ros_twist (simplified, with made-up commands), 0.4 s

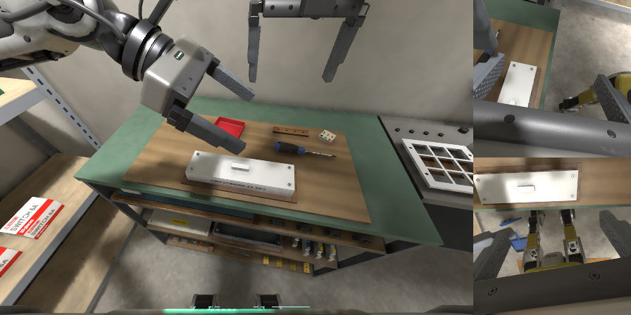R 394 -87 327, 0 0 -100, 0 -100 0, 110. L 329 -7 292, -12 -83 -55, -99 17 -3, 110. Base. Head 0 50. Camera 117 0 451, 64 0 -77, 0 -100 0

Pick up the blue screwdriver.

right_twist: {linear: {x: 0.000, y: 0.000, z: 0.000}, angular: {x: 0.00, y: 0.00, z: 0.00}}
right_gripper: {position: 0.110}
left_twist: {linear: {x: 0.129, y: -0.008, z: -0.057}, angular: {x: -0.81, y: 1.52, z: 1.20}}
left_gripper: {position: 0.110}
cmd_vel: {linear: {x: 0.000, y: 0.000}, angular: {z: 0.000}}
head: {pan: 0.00, tilt: 0.00}
